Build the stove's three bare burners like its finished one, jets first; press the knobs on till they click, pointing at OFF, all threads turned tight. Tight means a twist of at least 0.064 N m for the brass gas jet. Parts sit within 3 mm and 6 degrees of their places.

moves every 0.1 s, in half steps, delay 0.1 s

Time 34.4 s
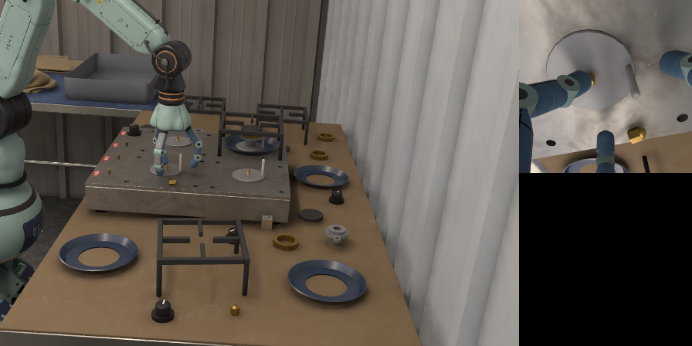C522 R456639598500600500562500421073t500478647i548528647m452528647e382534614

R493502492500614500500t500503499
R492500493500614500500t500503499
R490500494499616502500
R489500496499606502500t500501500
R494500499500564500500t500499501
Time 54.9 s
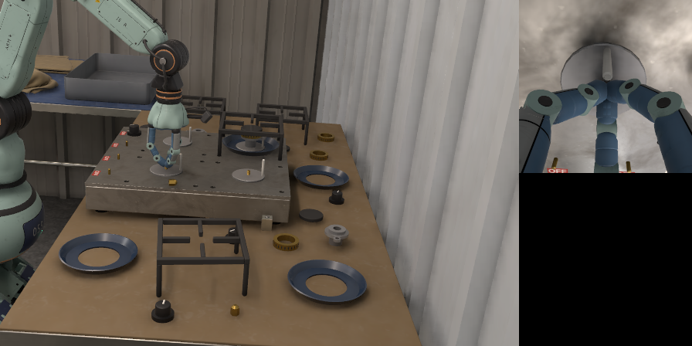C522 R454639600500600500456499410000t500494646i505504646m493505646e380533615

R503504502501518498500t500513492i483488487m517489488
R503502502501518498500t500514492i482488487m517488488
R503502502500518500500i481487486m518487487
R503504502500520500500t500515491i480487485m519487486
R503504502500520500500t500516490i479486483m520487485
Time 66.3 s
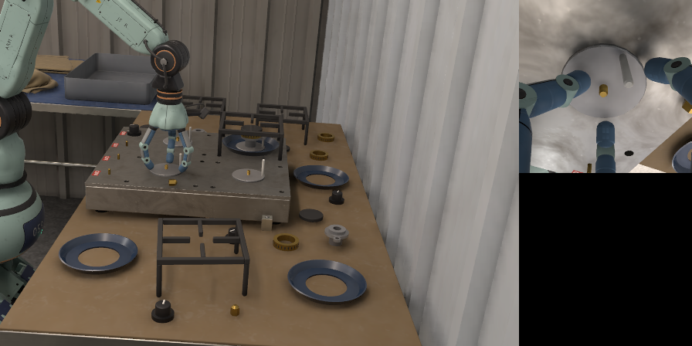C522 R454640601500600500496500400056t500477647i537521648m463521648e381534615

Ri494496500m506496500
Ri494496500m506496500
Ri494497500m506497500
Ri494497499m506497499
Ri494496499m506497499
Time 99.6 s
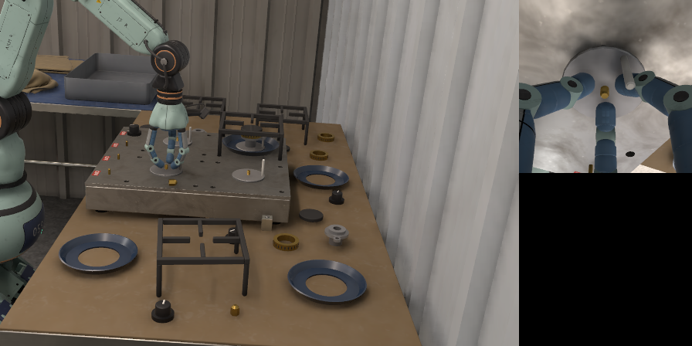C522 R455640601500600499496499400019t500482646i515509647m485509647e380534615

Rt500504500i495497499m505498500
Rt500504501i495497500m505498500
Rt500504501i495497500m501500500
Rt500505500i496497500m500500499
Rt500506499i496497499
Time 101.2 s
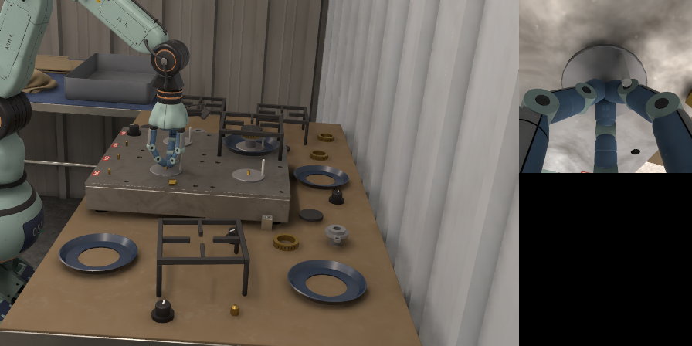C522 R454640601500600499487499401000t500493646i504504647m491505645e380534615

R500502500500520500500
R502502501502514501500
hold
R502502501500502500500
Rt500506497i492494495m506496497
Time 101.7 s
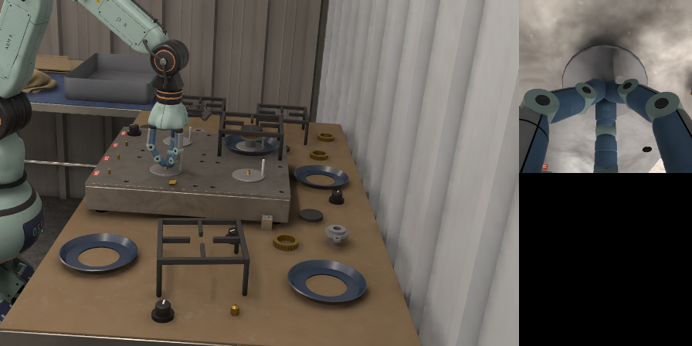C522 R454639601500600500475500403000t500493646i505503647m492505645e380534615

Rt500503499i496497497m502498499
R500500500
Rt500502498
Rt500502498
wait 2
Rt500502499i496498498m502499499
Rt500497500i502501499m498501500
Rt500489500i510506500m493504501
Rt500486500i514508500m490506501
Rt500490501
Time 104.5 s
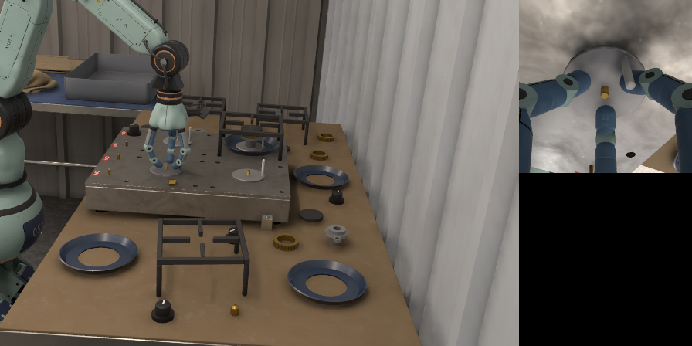C522 R454640601500600500495500400028t500478647i519511646m481511646e381534615

R500498500t500495499i505503500m495503500
R500488500
R500472500t500496500
R501450498500502500500
R502436497500506500500
R505452487500522500500
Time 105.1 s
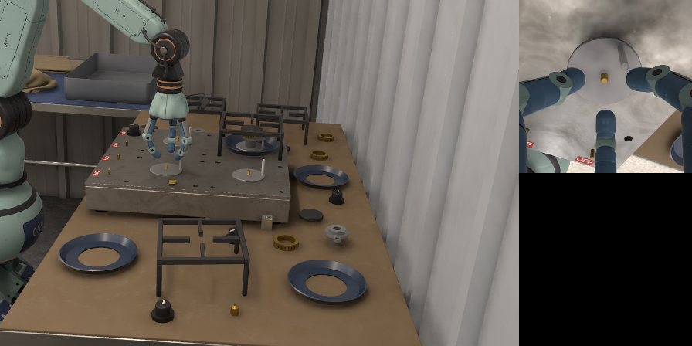C522 R455632601500600500494500400039t500472647i524514646m476514646e378533616

R509476475500542500500
R515492460500564500500
R518498451500582500500
R520500447499590502500
R521502446499592502500
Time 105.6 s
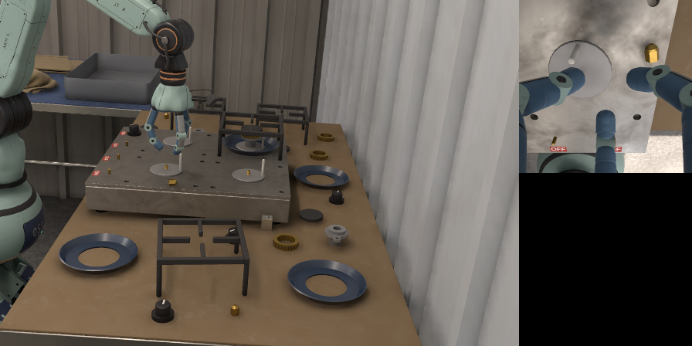C522 R458626591500600500442500419039t500472647i524514646m476514646e379533614

R518512451500582500500
R514520462500566500500
R509524475498544499500
R505520487498522499500
hold
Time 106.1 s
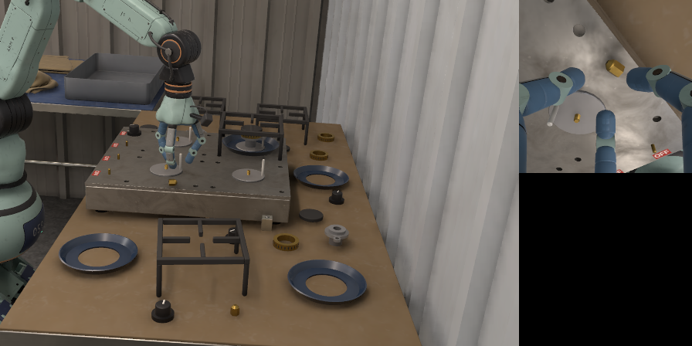C522 R462631581500600500406500467039t500472647i524514646m476514646e386536610

R500504500500502500500
hold
R500500500
hold
R501498498500504500500
R501496498500510500500
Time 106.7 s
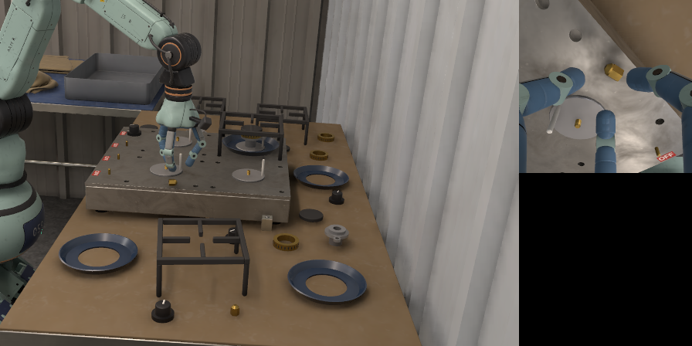C522 R462631581500600500405500469039t500472647i524514646m476514646e387536610

R501500498500514500500
R500502496500512500500
R499502497500508500500
hold
hold
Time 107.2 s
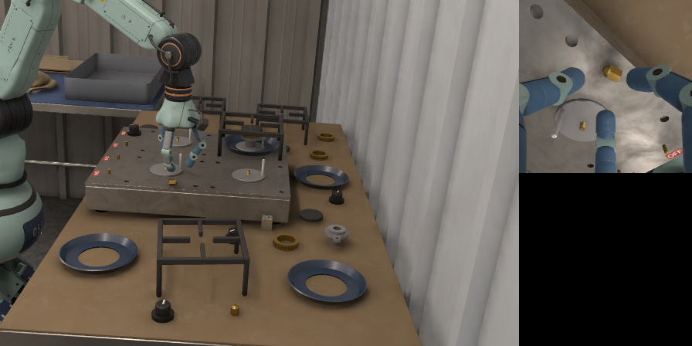C522 R462631580500600500402500478039t500472647i524514646m476514646e387537610

hold
R502520501
R502538501
R501544498
R500538500
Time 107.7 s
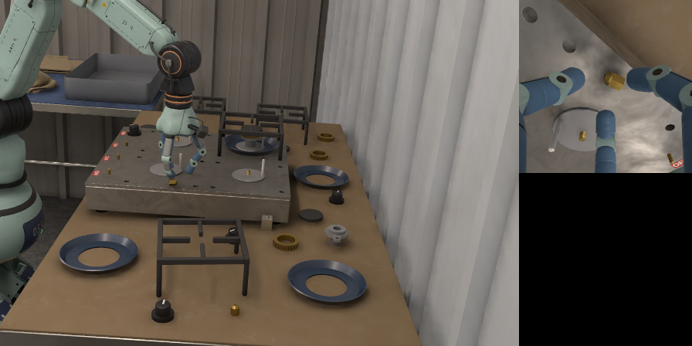C522 R462637580500600500402500479039t500472647i524514646m476514646e389537609

R500528500
R500520500
R498512499
hold
hold
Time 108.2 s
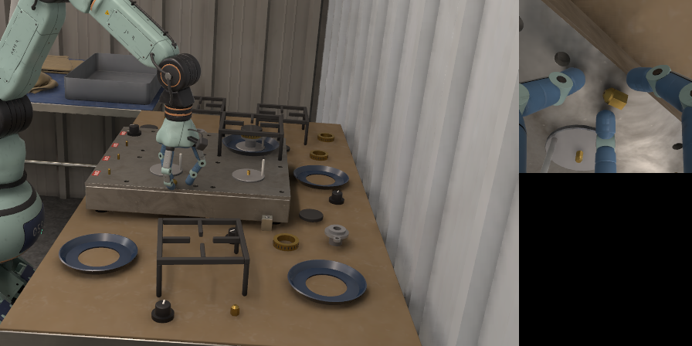C522 R462642580500600500402500479039t500473646i524514646m476514646e391539608

R500502500
Rt500505500i496498500m503498500
hold
Rt500505500m504498500
Rt500505500i501500500m504498500
Rt500505500i501500500m504498500
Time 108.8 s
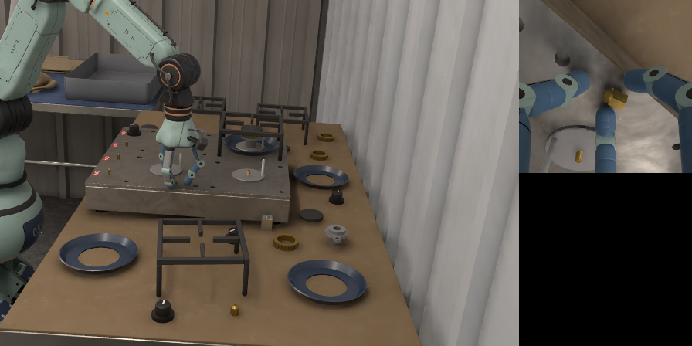C522 R462642580500600500402500479032t500477647i522513647m480512646e391539608

Rt500505500m504498500
Rt500505500m504498500
Rt500505500m504498500
Rt500505500m504498500
Rt500505500m504497500
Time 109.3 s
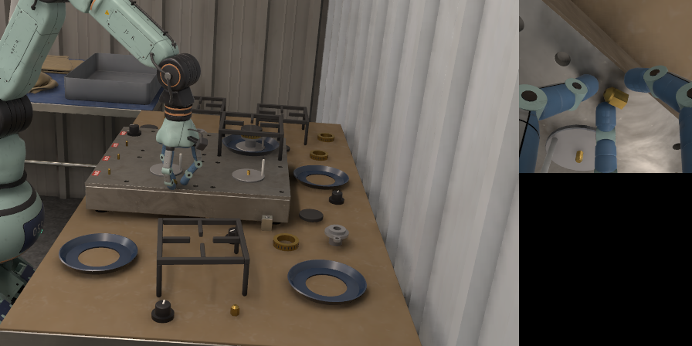C522 R462642580500600500402500479023t500485646i523513647m485509646e391539608

Rt500505500m504497500
Rt500505500m504497500
Rt500505500m504498500
Rt500505500m504498500
Rm504498500
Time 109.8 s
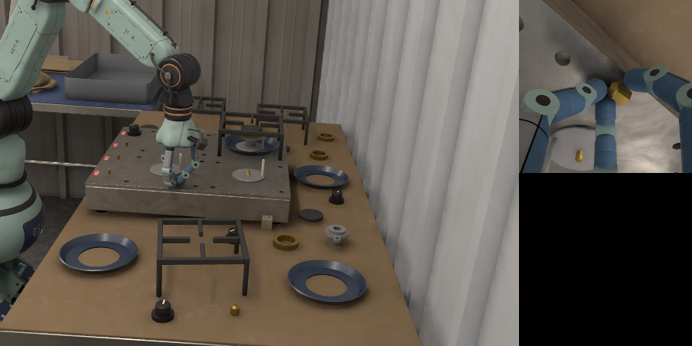C522 R462642580500600500402500479013t500493646i523513647m491505646e391539608

Rm504497500
Rm505497500
Rt500506497i493496498m507496496
Rt500512493i485492494m514492490
Rt500517490i480489490m519489485
Rt500514493i485492493m516490489
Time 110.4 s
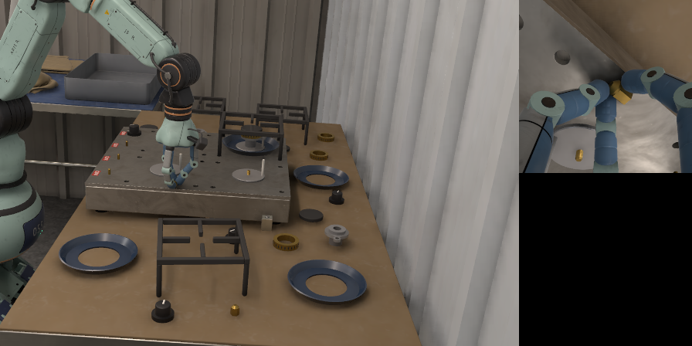C522 R462642580500600500402500479007t500495646i520511646m493505647e391539608

Rt500510495i491495496m512492492
hold
Rt500507496i493496497m509493494
Rt500505497i496498499m507495496
hold
hold
hold
Ri495497498
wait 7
R500500500
hold
hold
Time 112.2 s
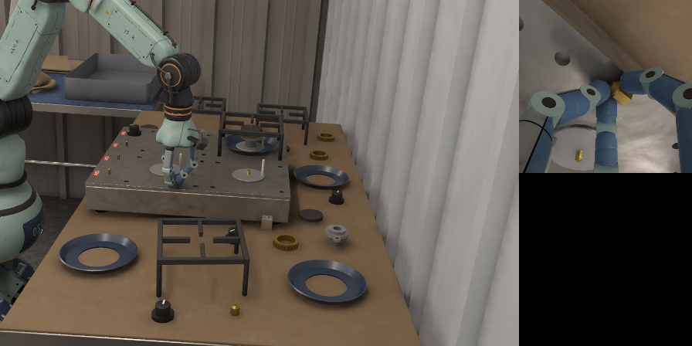C522 R462642580500600500402500479007t500496646i520511646m493505647e391539608

hold
Rt500504498i497498499m504497497
Rt500501500i499500500m501499500
Rt500498500i502501500m499501500
Rt500496500i503502500m497502500
Rt500489500i507504500m491505500
Rt500479500i515509501m485508500
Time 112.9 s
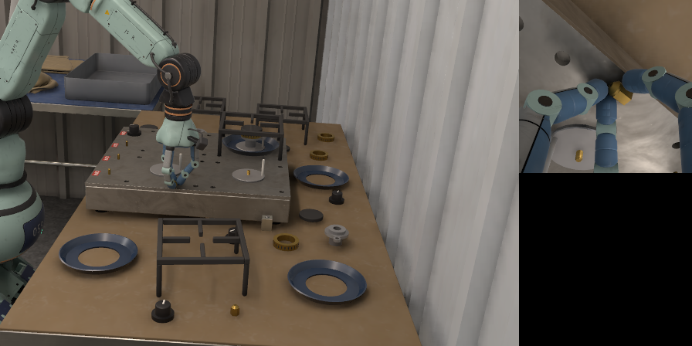C522 R462642580500600500402500479013t500492647i522512646m491506647e391539608

Rt500481500i511506501m484508500
Rt500485499i504502500
Rt500495500i496498500m496502500
Rt500499500i493496500
Rt500502500i493496500
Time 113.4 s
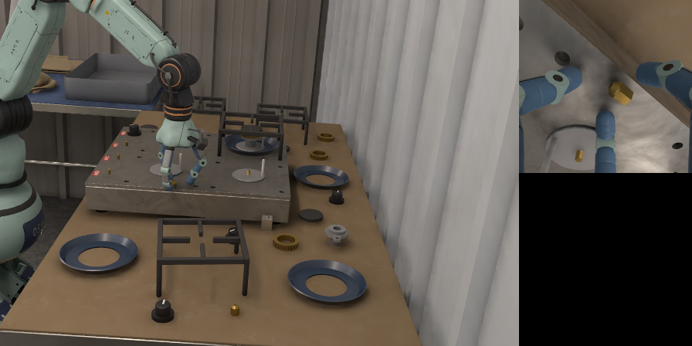C522 R462642580500600500402500479046t500470646i530517647m475514647e391539608

Ri495497500
hold
hold
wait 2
R500502496500512500500
R500504491500524500500
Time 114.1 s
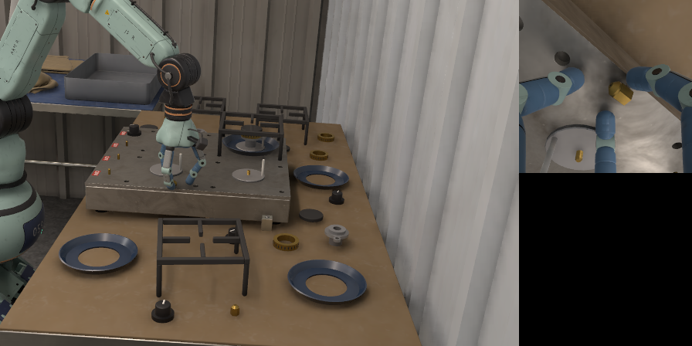C522 R462642580500600500402500479040t500472646i524514647m475514647e391539608

R500504488498528499500
R500504491498526499500m501499500
R501506494500516500500m502499500
hold
R501506498m502498500
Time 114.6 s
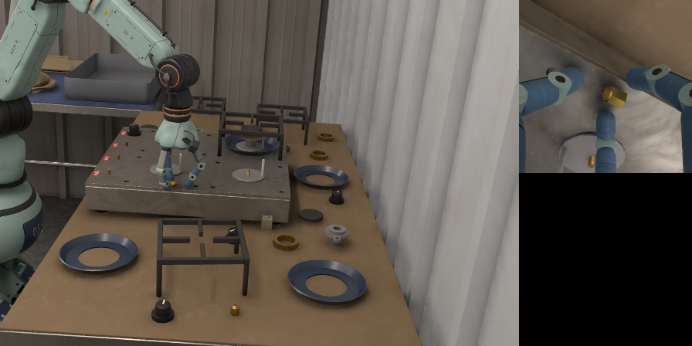C522 R462642578500600500400500500041t500472646i524514647m475515646e391539607

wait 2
R501504498t500500501m502498500
R501500498m502498500
Rm502498500
Rm500500501
Rm499501500
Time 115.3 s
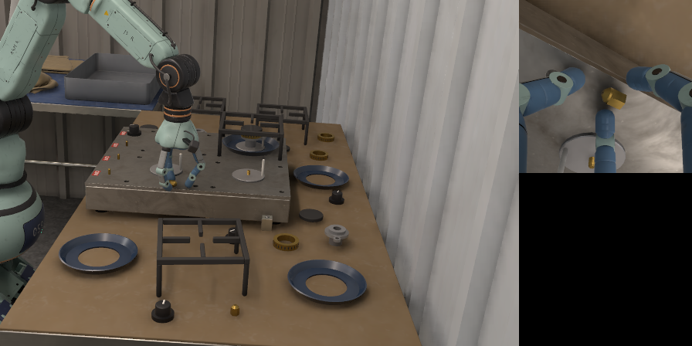C522 R462642578500600500400500500039t500472647i524514647m477513646e391539607

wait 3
R500500500t500499500
hold
hold
Rt500513500i490494500m510494500
Ri489494500
Rt500513500i489494500m511494500
R500500500i495497500m505497500
Rt500501499i498499499m501500499
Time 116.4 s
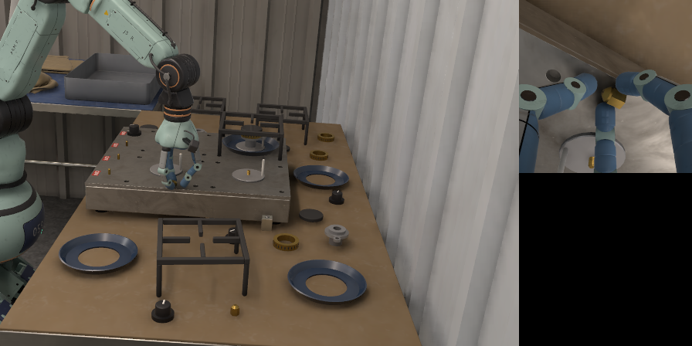C522 R462642578500600500400500500018t500485647i516509647m485508647e391539608

Rt500503498i493497496m505498497
Rt500501500i494498499m504498500
Ri493497499
Rm504499500
Ri492497497m505499499
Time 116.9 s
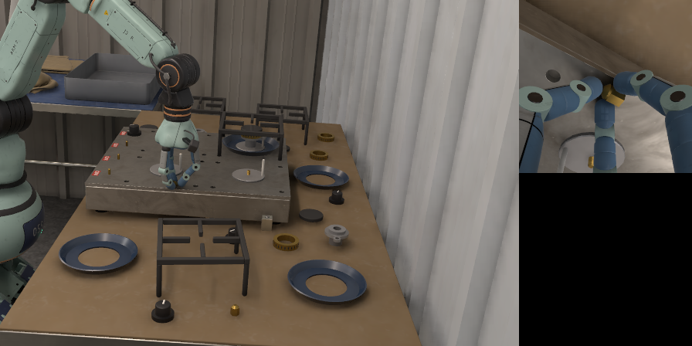C522 R462642577500600500400500500013t500488647i515508648m487507648e391539608

R501502503i491497497
Ri491497496m505499498
Ri490497496m506499498
Ri489497495
Ri488497495m506499498
Ri487497494m506499497
hold
Ri486496493
Ri487497494m507499497
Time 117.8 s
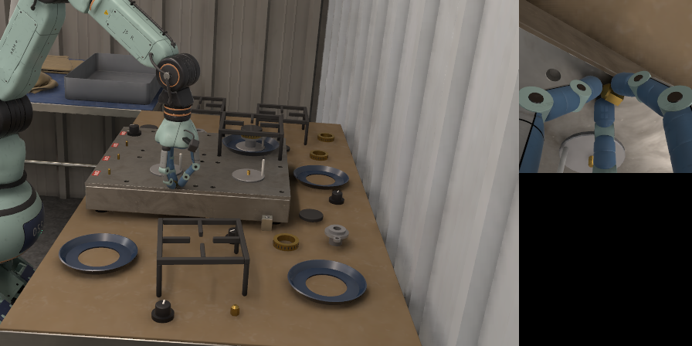C522 R462642578500600500400500500011t500488647i513506647m487506647e391539608

Ri487497494
Rm508499496
Ri487498494m509500496
Rt500500499
Ri487498494m510500496
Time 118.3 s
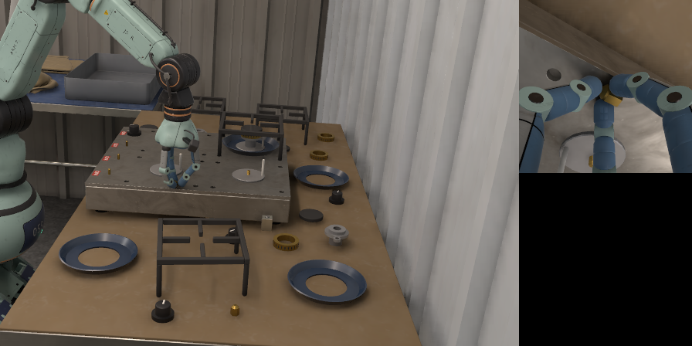C522 R462642578500600500400500500011t500488647i512506647m487506647e391539608

Ri486498494
Rm511500496
hold
R500498500m512500495
R500492500i486499494
R500480500m513499496
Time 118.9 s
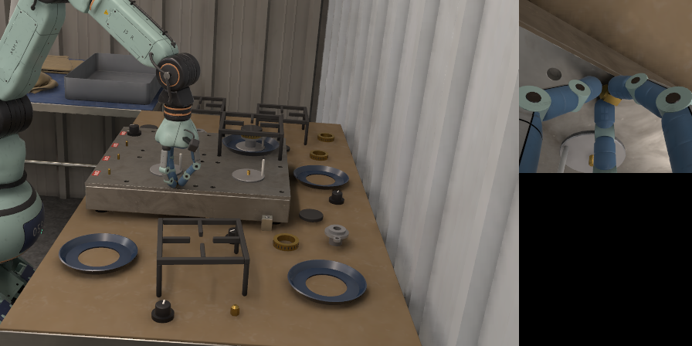C522 R462641578500600500400500500009t500488646i510505646m488507647e391539608

R500466500t500500501i488499495m512499496
R500460500503498499500
R500468500506492497500i488499495
R502482501513486493500i488499495m512498495
R502494501520478488500
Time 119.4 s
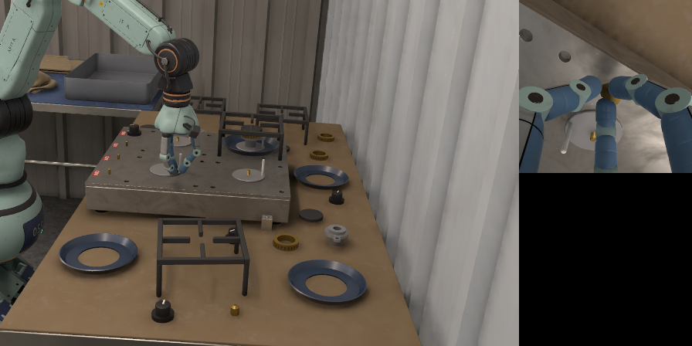C522 R462633578502600504400502496009t500488647i510506647m488507647e388537608

R503500499526470482500i489499495
R503502499529464477500m512498494
R502500501531464474500
R503500502530464471500i489499494
R503500502529464468500m512497494
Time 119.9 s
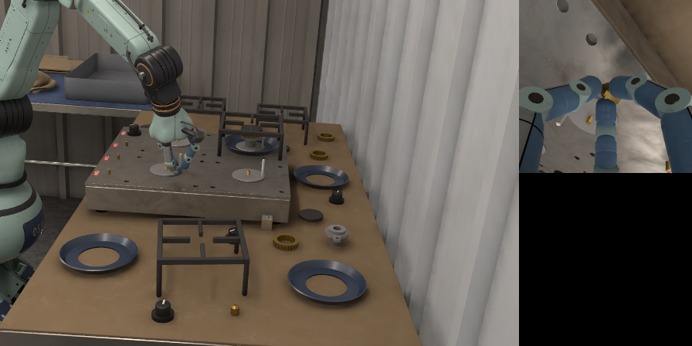C522 R463633579516594531408526470009t500488647i510506647m489507647e388538604

R502502501528464467500
R503502499527466465500
R503504502527468460500i489499495
R503504502525470459500
R503504502524472458500
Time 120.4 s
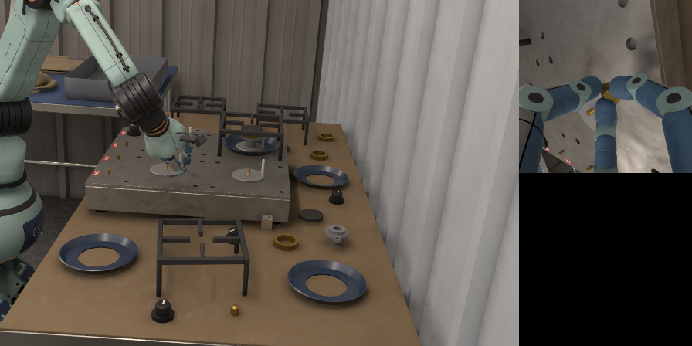C522 R465633580530574560436563455009t500488647i511506646m489506647e391541595

R503508502522476457500
R502514501519480458500
R502522501516484463500
R502530501513488473500
R502528501508492482500
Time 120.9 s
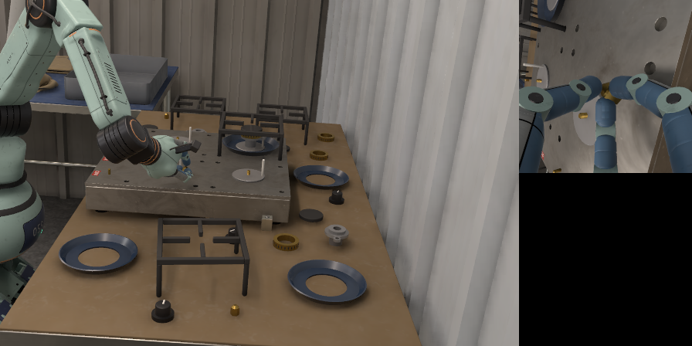C522 R466636581539549578473587459009t500488647i511506646m489507647e397549585

R502518501505496491500
R499508502502498497500
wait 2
R500500500
Ri490499496
R500502500
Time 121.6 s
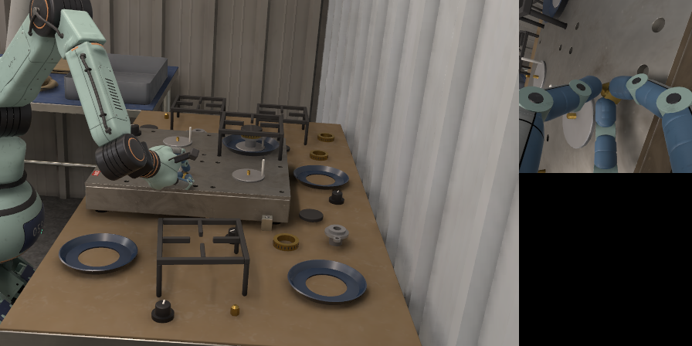C522 R466639582540544581481590461009t500488647i511506646m489507647e400553581

R500504500
R500506500
R500506500
R500506500
hold
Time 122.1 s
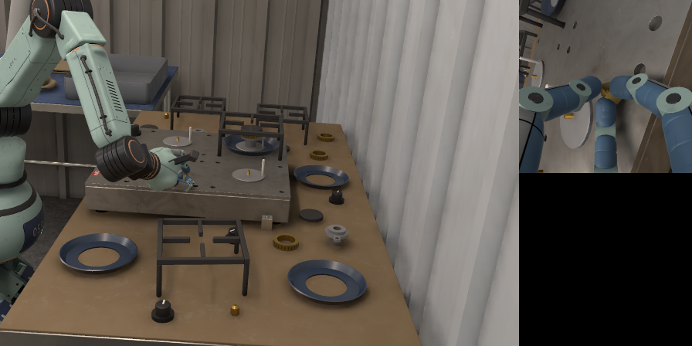C522 R466640582540544581481590461009t500488647i511506647m489507647e401553580

R500502500m511497495
hold
hold
hold
R501502498
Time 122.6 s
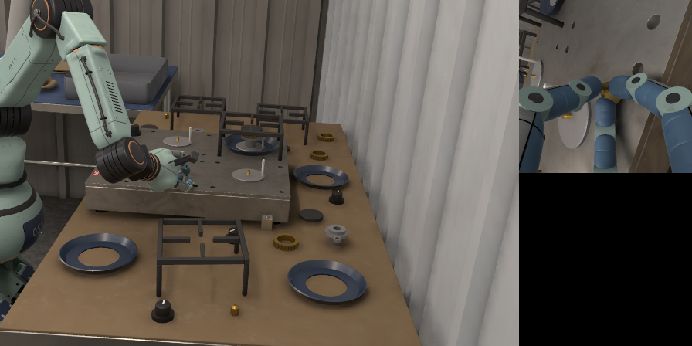C522 R466641582540544581481590461008t500488647i511506646m489506646e401554580

R499502497
R499502497
hold
hold
Rt500494499i495503496m506501495
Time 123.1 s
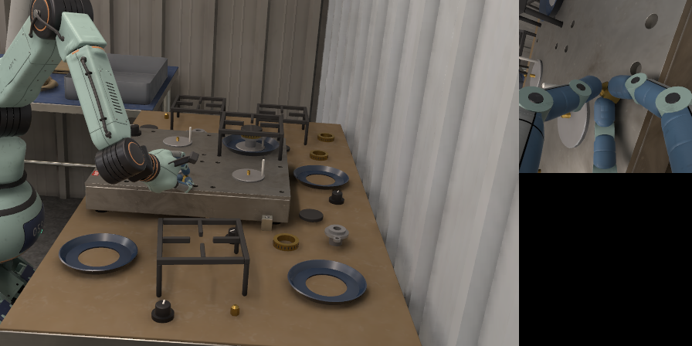C522 R466641581540544581481590461008t500488647i511505646m489505646e401554580

Rt500482499i505510497m496508496
Ri508511498m493509497
Rt500491500i509510499m492509498
Rt500499500i510509501m491508501
R500504500i509507501m491508502
